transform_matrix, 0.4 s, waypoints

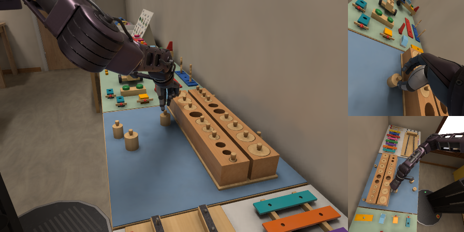R 415 -265 74, 0 0 -100, 87 50 0, 27, tips 13 19 105, 20 59 105, 5 59 105, -9 33 56, -18 33 50. Base. Camera -116 -827 423, 64 62 -45, 70 -72 -1
matrix: -0.499 0.867 -0.003 0.415 0.867 0.499 0.002 -0.265 0.003 -0.002 -1.000 0.074; gripper: 0.027; thumb: 0.013 0.019 0.105; index: 0.020 0.059 0.105; middle: 0.005 0.059 0.105; ring: -0.009 0.033 0.056; little: -0.018 0.033 0.050
base: 0.000 0.000 0.000

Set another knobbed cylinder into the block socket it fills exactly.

matrix: -0.499 0.867 -0.003 0.415 0.867 0.499 0.002 -0.265 0.003 -0.001 -1.000 0.054; gripper: 0.017; thumb: 0.013 0.024 0.105; index: 0.020 0.055 0.105; middle: 0.005 0.054 0.105; little: -0.018 0.033 0.049
